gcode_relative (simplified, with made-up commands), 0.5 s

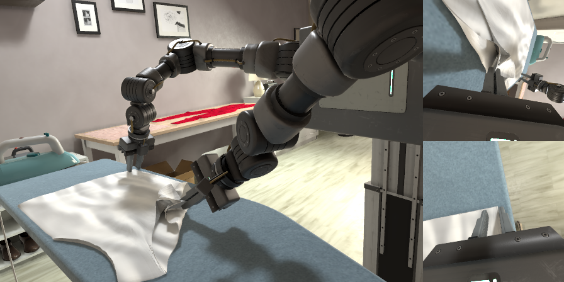R 514 -585 979, 13 -41 -90, -96 -26 -2, 24. L 513 -148 998, 41 -70 -59, 7 -62 78, 2. Camera 760 440 1275, -47 -86 -22, -86 50 -8

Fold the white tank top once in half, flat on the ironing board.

T1 G91 G1 X-1.4 Y-1.1 Z-1.0 A0.0 B0.0 C-0.1 S0.1
T2 G91 G1 X-0.5 Y-0.5 Z0.1 A0.0 B0.0 C-0.1 S0.0
